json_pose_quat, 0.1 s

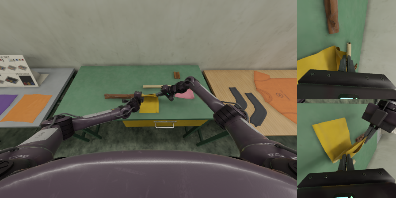R 608 -76 982, 18 72 -67, 16 65 75, 2. L 611 66 982, 82 -13 -55, 54 -9 83, 3. Base. Head 0 56. Camera 129 0 1642, 55 0 -83, 0 -100 0
{"right": {"position": [0.608, -0.076, 0.982], "rotation": [0.050, 0.112, 0.906, 0.405], "gripper": 0.002}, "left": {"position": [0.611, 0.066, 0.982], "rotation": [0.360, 0.671, 0.571, 0.307], "gripper": 0.003}, "base": [0.000, 0.000, 0.000], "head": [-0.002, 0.978]}

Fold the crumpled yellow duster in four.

{"right": {"position": [0.596, -0.078, 0.975], "rotation": [0.049, 0.108, 0.908, 0.402], "gripper": 0.000}, "left": {"position": [0.599, 0.066, 0.976], "rotation": [0.350, 0.677, 0.574, 0.300], "gripper": 0.001}}
